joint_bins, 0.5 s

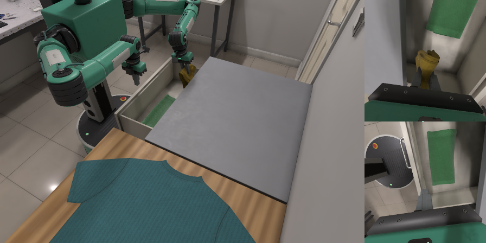R joints 101 33 -98 135 -85 82 11, 365 -88 821, -1 0 -100, 100 0 -1, 0. L joints 81 45 -89 123 68 -94 -13, 502 192 756, 20 14 -97, -98 3 -20, 17. Torso joints 459. Base. Camera 981 -763 1531, -31 58 -75, 88 47 0

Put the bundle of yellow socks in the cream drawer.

128 128 128 128 129 128 128 0 107 124 107 118 105 144 135 31 127 128 128 128
